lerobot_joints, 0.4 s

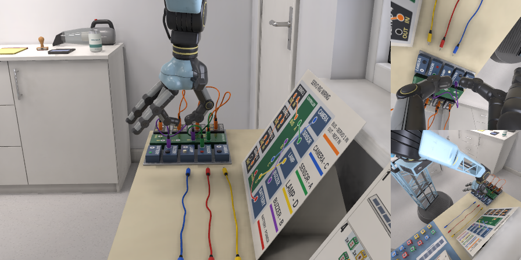R joints 35 66 54 114 108 -43 60, 630 106 126, -3 13 -99, -100 -5 3, 14, tips 0 -19 158, 30 125 157, 0 18 160, -30 125 157. Torso joints 580. Base. Camera 339 -862 463, 30 89 -33, 95 -33 -2
{"j1.pos": 34.7, "j2.pos": 66.2, "j3.pos": 53.7, "j4.pos": 114.1, "j5.pos": 108.1, "j6.pos": -43.0, "j7.pos": 59.8, "grip.pos": 9, "thumb_x.pos": 0.0, "thumb_y.pos": -19.4, "thumb_z.pos": 157.8, "index_x.pos": 30.3, "index_y.pos": 124.8, "index_z.pos": 156.8, "middle_x.pos": 0.0, "middle_y.pos": 17.5, "middle_z.pos": 160.0, "ring_x.pos": -30.3, "ring_y.pos": 124.8, "ring_z.pos": 156.5, "t1.pos": 579.9, "forward.pos": 0.0, "left.pos": 0.0, "turn_left.pos": 0.0}

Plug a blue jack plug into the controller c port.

{"j1.pos": 29.1, "j2.pos": 65.5, "j3.pos": 44.5, "j4.pos": 113.2, "j5.pos": 102.6, "j6.pos": -40.1, "j7.pos": 88.3, "grip.pos": 9, "thumb_x.pos": 0.0, "thumb_y.pos": -19.3, "thumb_z.pos": 157.8, "index_x.pos": 30.3, "index_y.pos": 125.0, "index_z.pos": 157.2, "middle_x.pos": 0.0, "middle_y.pos": 17.3, "middle_z.pos": 159.9, "ring_x.pos": -30.3, "ring_y.pos": 124.7, "ring_z.pos": 156.6, "t1.pos": 578.3, "forward.pos": -0.1, "left.pos": 0.0, "turn_left.pos": 0.0}
